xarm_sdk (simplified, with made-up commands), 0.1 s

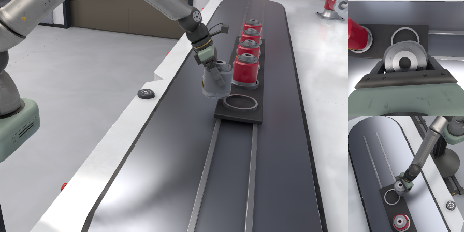R 369 -635 984, 6 -54 -84, -99 -12 0, 97. Base. Camera -829 -706 1451, 87 16 -47, 21 -98 6
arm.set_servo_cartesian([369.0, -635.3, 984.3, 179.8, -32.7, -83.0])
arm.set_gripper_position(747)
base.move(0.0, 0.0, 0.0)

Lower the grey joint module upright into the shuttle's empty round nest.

arm.set_servo_cartesian([371.9, -661.3, 987.3, 180.0, -33.2, -83.1])
arm.set_gripper_position(669)
